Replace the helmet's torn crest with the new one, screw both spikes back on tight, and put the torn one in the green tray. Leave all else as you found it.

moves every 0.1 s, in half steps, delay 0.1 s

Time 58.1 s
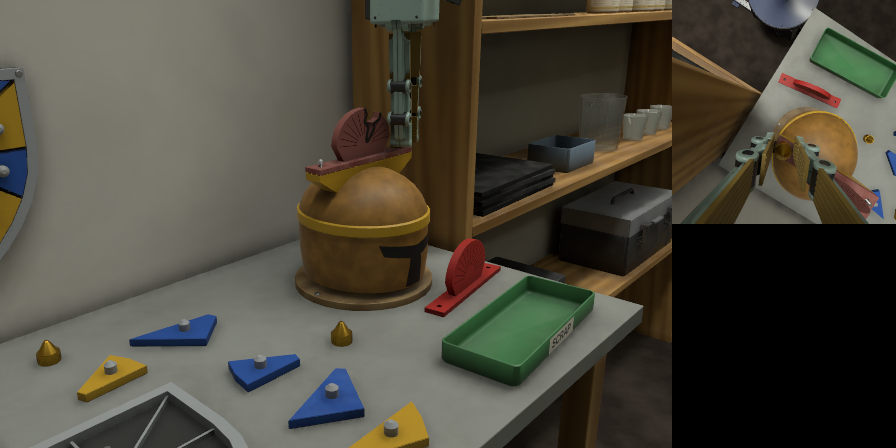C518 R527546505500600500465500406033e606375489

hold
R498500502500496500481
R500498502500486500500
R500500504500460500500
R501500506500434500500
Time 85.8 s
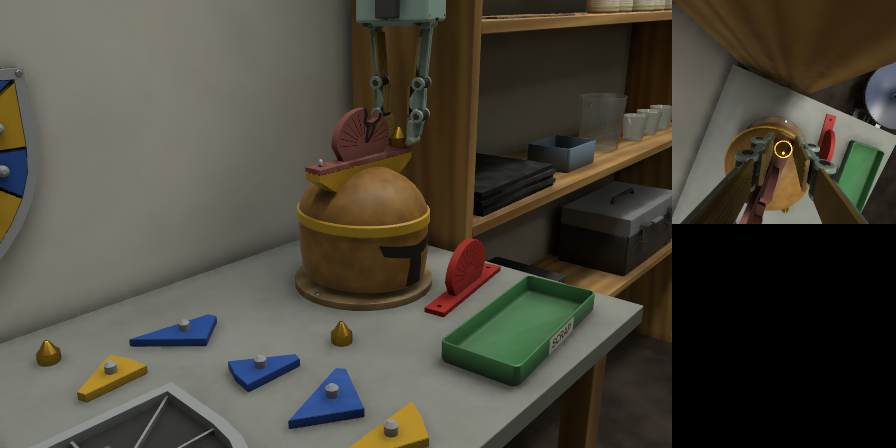C518 R526545507500600500582500443033e606375490

hold
hold
R500500500500496500481
R500500500500492500500
R498498500500468500500
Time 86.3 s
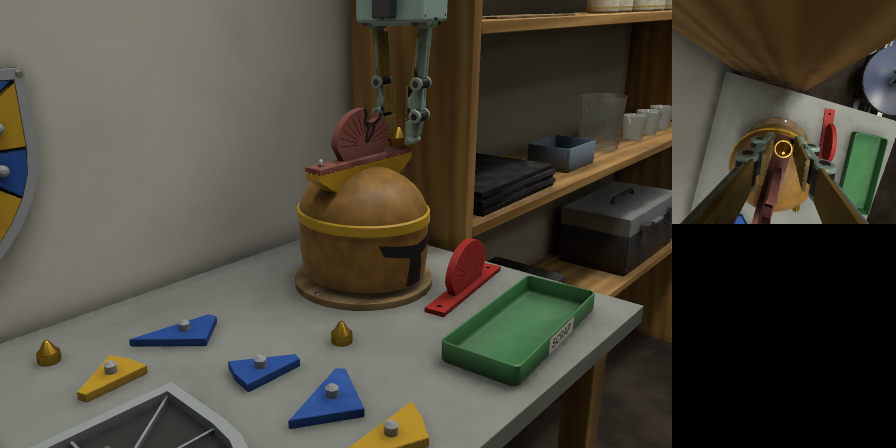C518 R526545507500600500581500441033e606375490

R496498500500442500500
R496498500500428500500
R496496500500426500500
R496496500500428500500
R496496500500432500500
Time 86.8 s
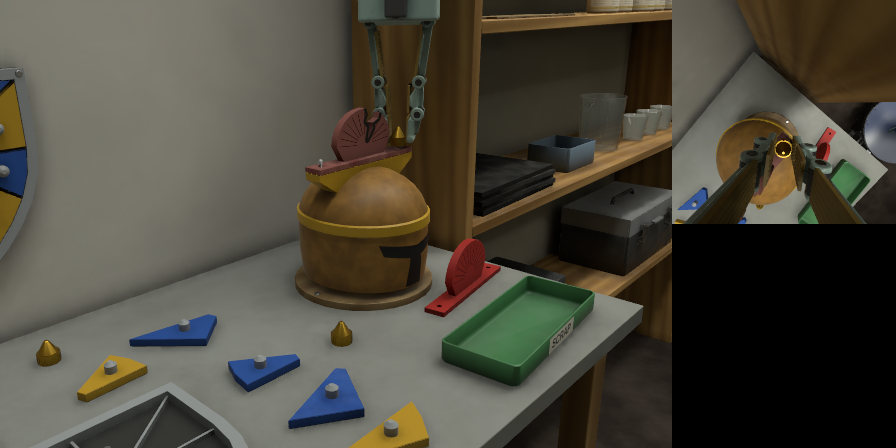C518 R525545507500600500600500493025e605376490

R498498500500458500500
hold
R500500500500498500500
hold
hold
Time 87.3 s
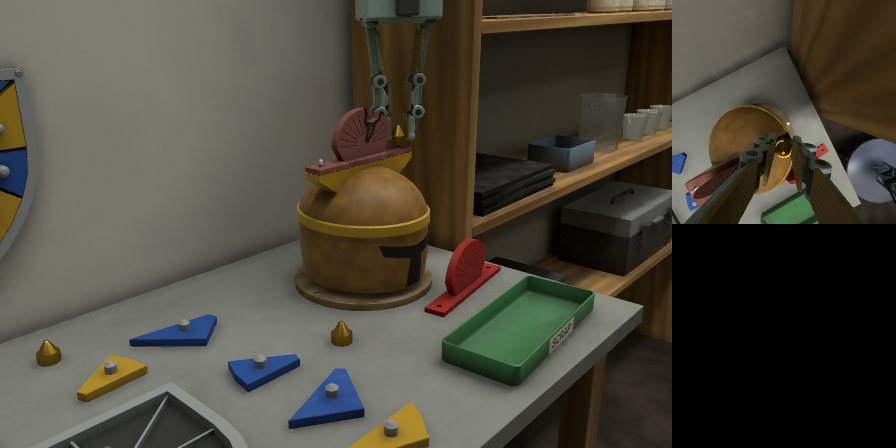C518 R524545507500600500598500519025e605376490

R500496500
R500492500
R500488500
R500486500
R500480500
R500468500
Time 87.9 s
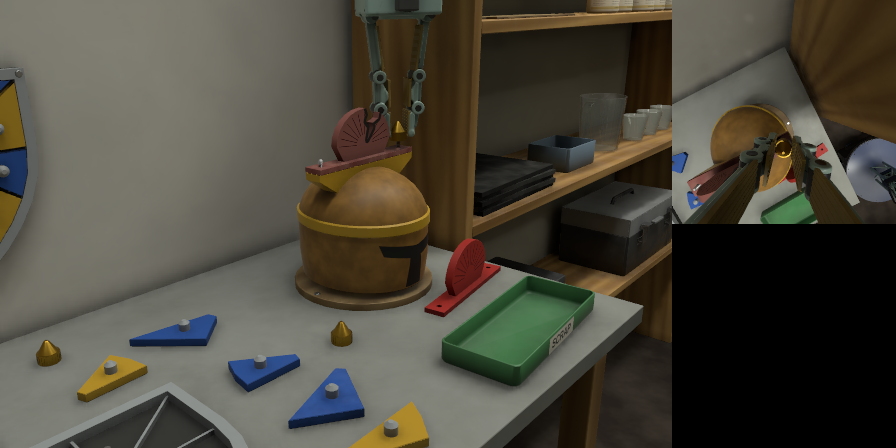C518 R524542507500600500598500518025e607374490

R500446500
R500428496
R495416472500498500500
R489420443500494500500
R481452405500490498500
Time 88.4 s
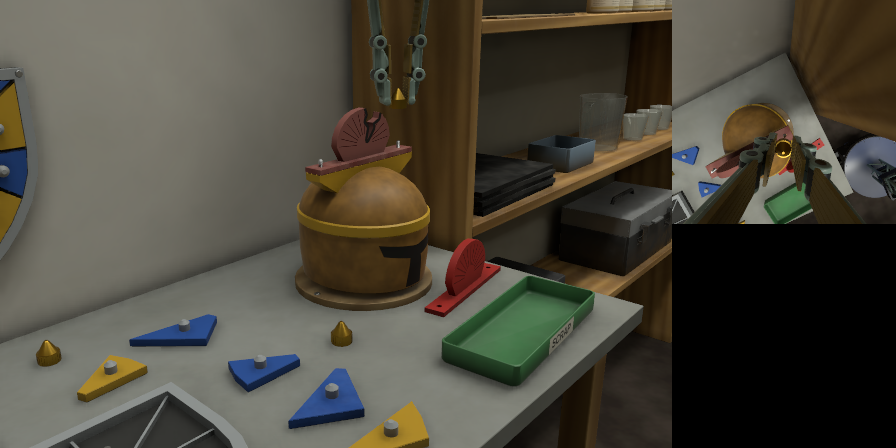C518 R524525503499600500598501519025e615365485

R477488378500488498500
R473510364500486498500
R475508362498486500500
R473508364498486500500
R473510364496486500500
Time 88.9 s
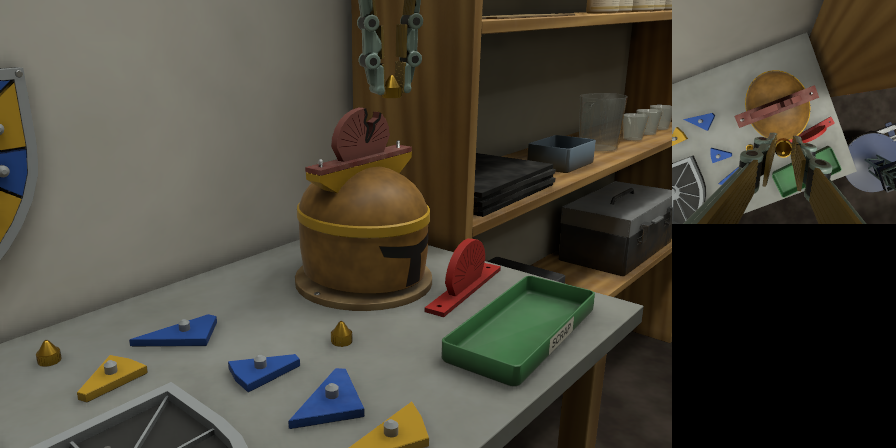C518 R518522471500600502595499531025e611367465

R473514364496486500500
R476522368496486502500
R475554382496486502500
R481584403496488502500
R486614439496490502500
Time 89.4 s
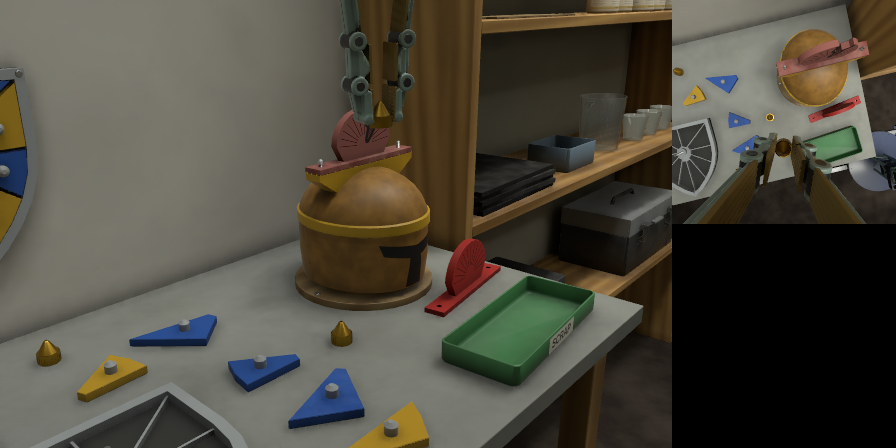C518 R512528440501600502591499541025e605374450

R493630469496492502500
R497638490
R500640500496496502500
R500640504
R500640504498496504500
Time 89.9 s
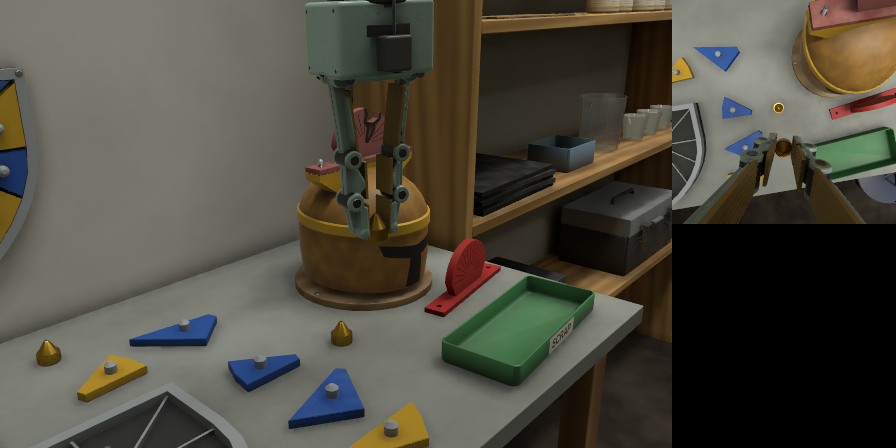C518 R510561430501600501588498547025e591393443

R500628504
R500610504500498504500
R500580504500498502500
R500556502
R500538502
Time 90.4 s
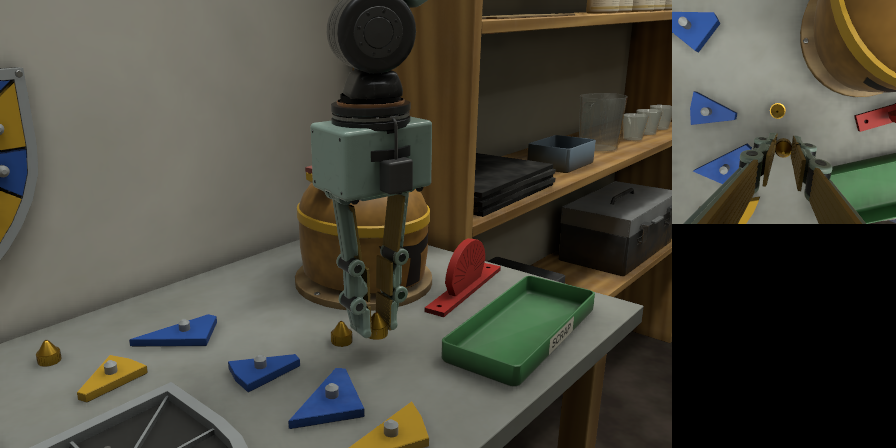C518 R510593431501600500587499550025e578414442

R500530502
R500518502
hold
hold
R500502500500500500519
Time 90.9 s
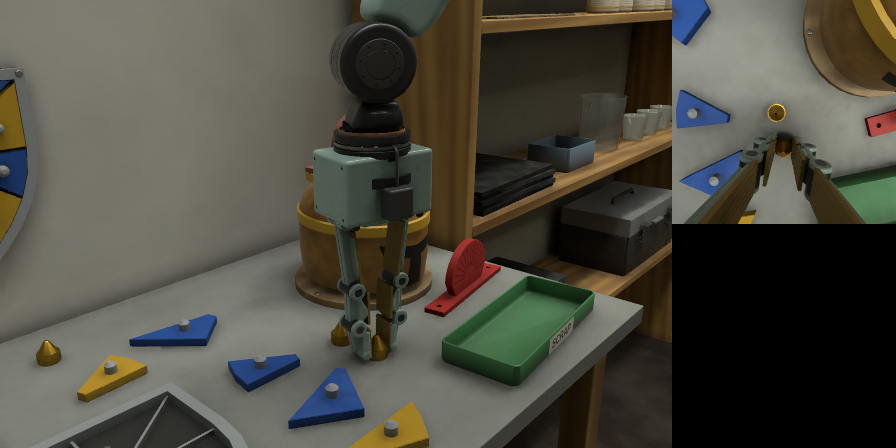C518 R510598431500600500587500550025e577417442

hold
hold
hold
R500496500
R500480500
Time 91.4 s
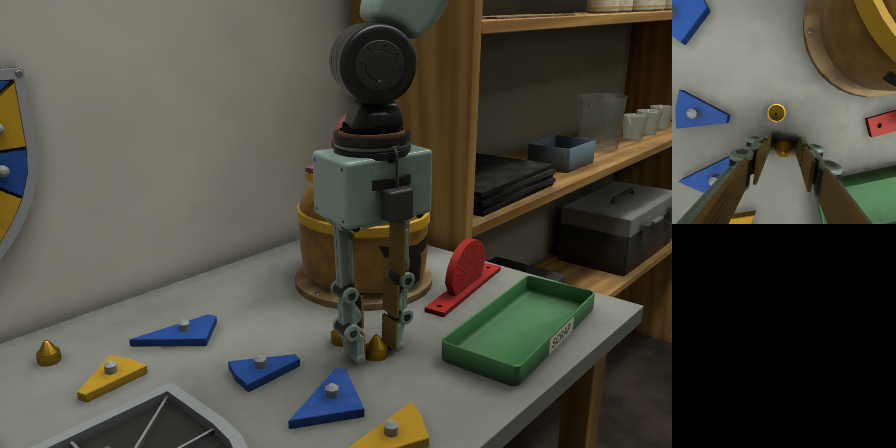C518 R510598431500600500587500550044e577417442

R500460500
R500434500
R500418500500500500500
R500408500
R502410500
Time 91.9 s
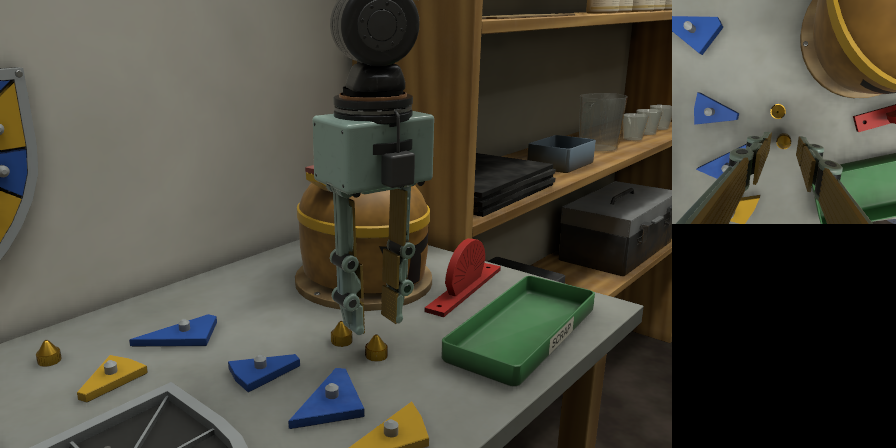C518 R510586431499600500587501550044e582408442

R500428500
R500448500
R498474500
R500492500
hold
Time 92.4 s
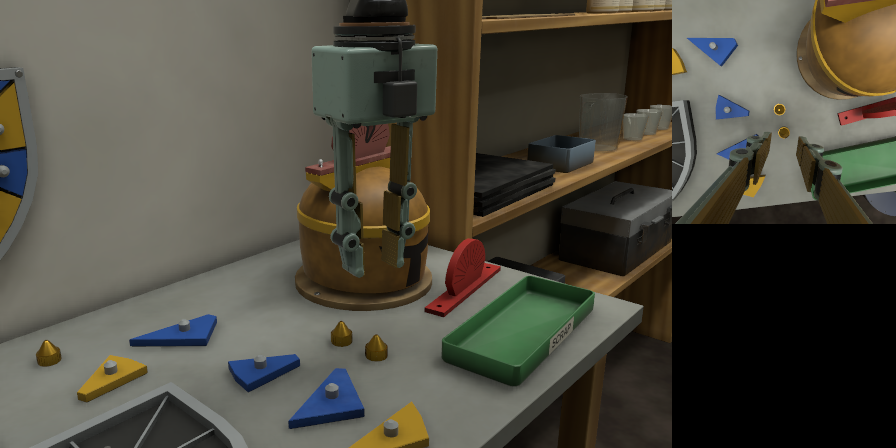C518 R510569431499600500587501550044e588396443

hold
R512498519506500499540
R528496542514500499540
R544490566524500498540
R554484585534498497540
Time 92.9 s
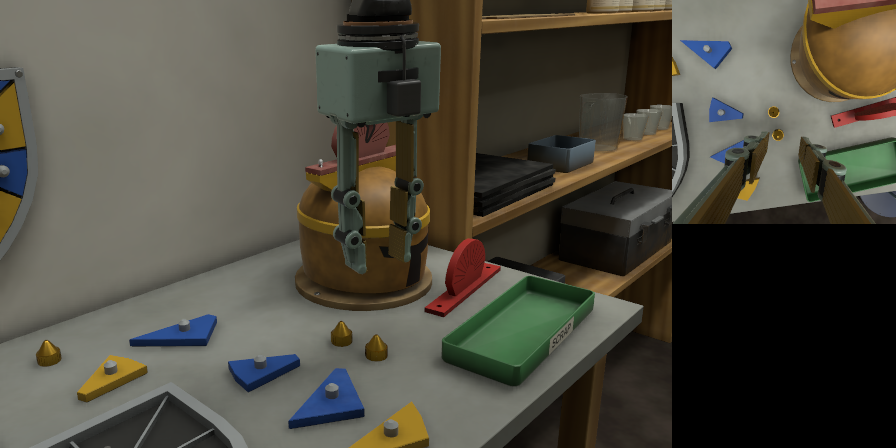C518 R514569437500600506587497550066e590394444

R560478601540498498540
R561472611544498500540
R549460612547496504533
R536450609549494509500
R521442596545490514500
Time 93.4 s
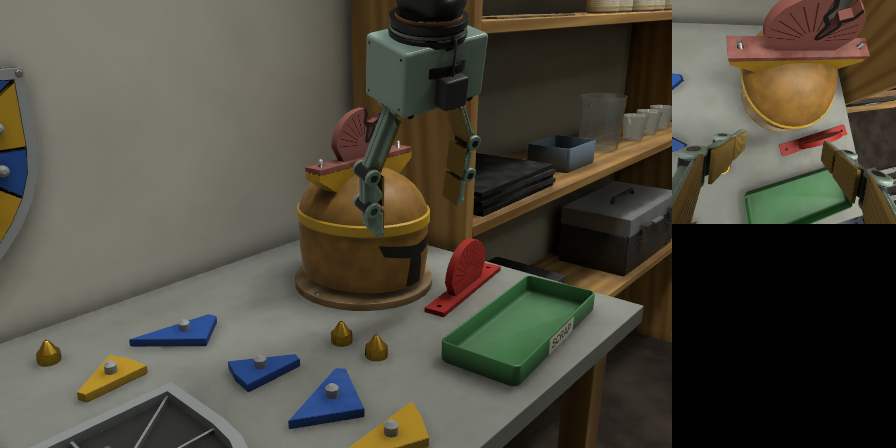C518 R528561464497592538586483548135e597385443

R506438582542488520500
R494434569540486522500
R484434548535482527500
R475436528529478529500
R469438515523476532500
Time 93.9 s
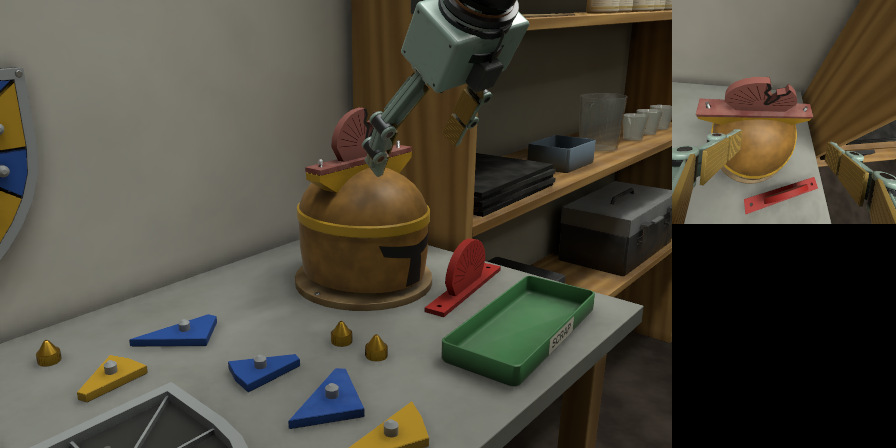C518 R528545482473574561583485554134e604377441

R462450502515474533500
R457460490509472531500
R453486494506478526500
R453526514503486516500
R455554532
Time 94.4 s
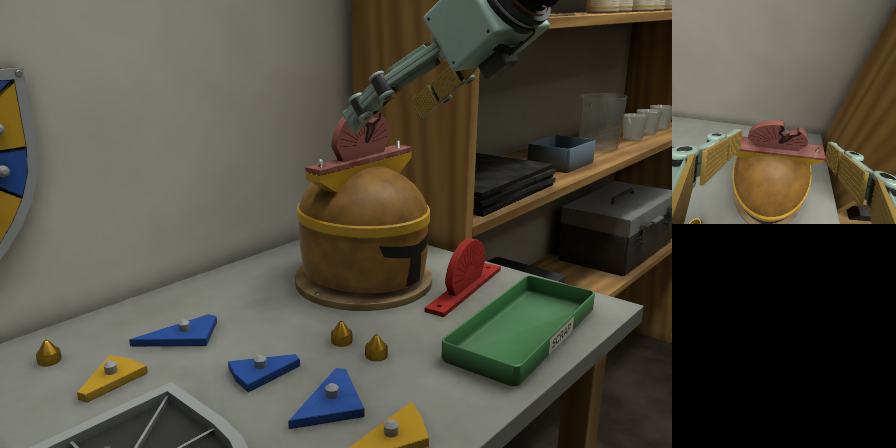C518 R517536482444559558572499570134e603377442

R465550533
R476532522
R484522518
R489514513
hold
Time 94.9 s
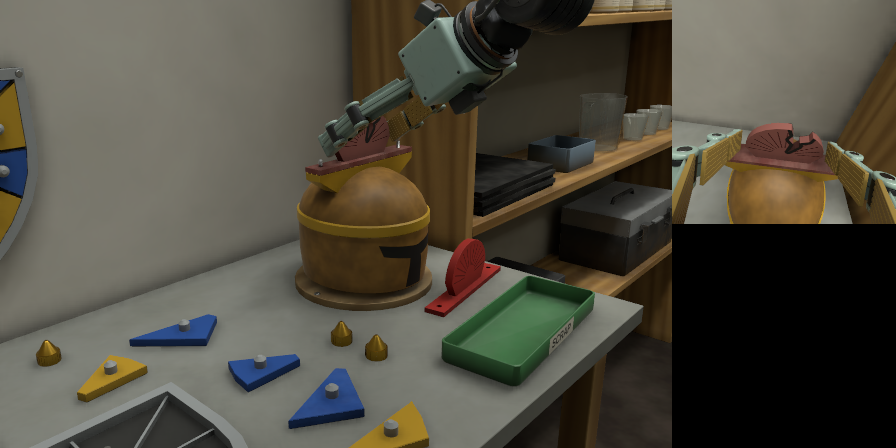C518 R510546489442557558571500570134e596386446

hold
hold
hold
R500500500500500500477
hold
hold
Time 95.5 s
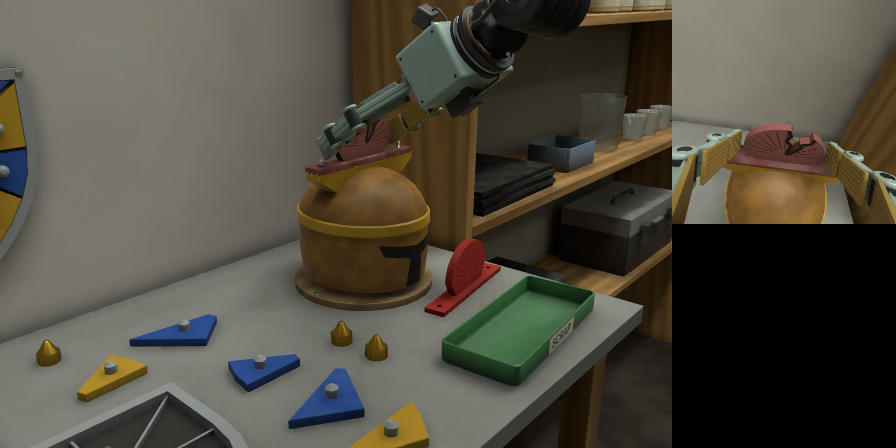C518 R509546490442557558571500571134e596386446

hold
hold
hold
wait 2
R500498500500500500493
R500492502
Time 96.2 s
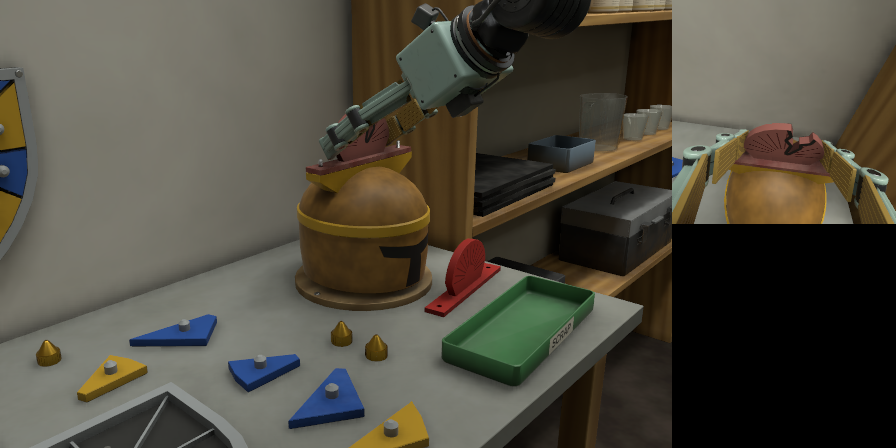C518 R509546490442557558571500571117e596386446

R500484502
R500478502
R500474500
R500472500
R500468500
